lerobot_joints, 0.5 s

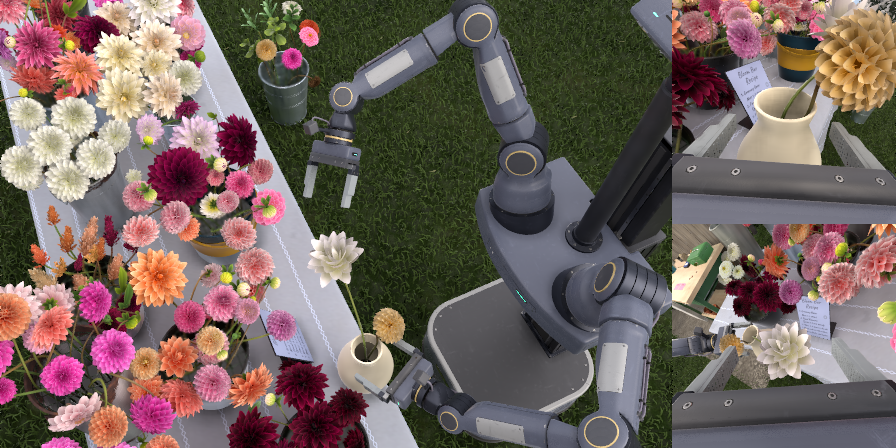R joints 40 20 23 95 34 48 -62, 542 -268 386, 51 63 -59, 45 -78 -44, 110. L joints 42 72 40 95 54 26 31, 564 56 171, 43 -87 -25, -90 -44 0, 110. Torso joints 592. Camera 841 488 1608, -20 -48 -86, -91 41 -1
{"right_j1.pos": 40.2, "right_j2.pos": 19.6, "right_j3.pos": 23.5, "right_j4.pos": 94.8, "right_j5.pos": 33.8, "right_j6.pos": 48.5, "right_j7.pos": -62.0, "right_grip.pos": 100, "left_j1.pos": 42.1, "left_j2.pos": 71.7, "left_j3.pos": 39.8, "left_j4.pos": 95.3, "left_j5.pos": 54.5, "left_j6.pos": 25.5, "left_j7.pos": 30.5, "left_grip.pos": 100, "t1.pos": 592.3}

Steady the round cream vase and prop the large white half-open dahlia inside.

{"right_j1.pos": 40.1, "right_j2.pos": 19.7, "right_j3.pos": 23.5, "right_j4.pos": 94.7, "right_j5.pos": 33.8, "right_j6.pos": 48.5, "right_j7.pos": -61.9, "right_grip.pos": 100, "left_j1.pos": 48.9, "left_j2.pos": 61.0, "left_j3.pos": 37.6, "left_j4.pos": 101.5, "left_j5.pos": 52.3, "left_j6.pos": 33.3, "left_j7.pos": 34.2, "left_grip.pos": 100, "t1.pos": 592.2}
